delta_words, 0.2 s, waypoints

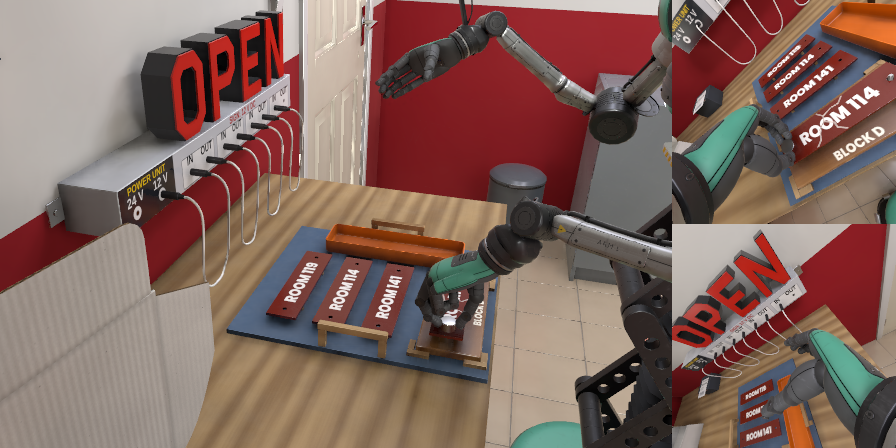R 144 315 1266, -51 39 -77, -72 31 63, 96, tips 15 -12 123, 21 106 124, 4 106 125, -13 107 122, -28 104 102. L 187 571 807, 1 100 0, 94 -1 -33, 18, tips 15 -31 124, 23 -64 125, 7 -63 123, -10 -43 56, -22 -42 51. Base. Camera 633, 1 45 89, 100 -2 0

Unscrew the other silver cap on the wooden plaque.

R away 1 tipaway 0 L away 1 ccw 30 close 15t504489497i499505499m500502500r500500500l500500500 B500500500
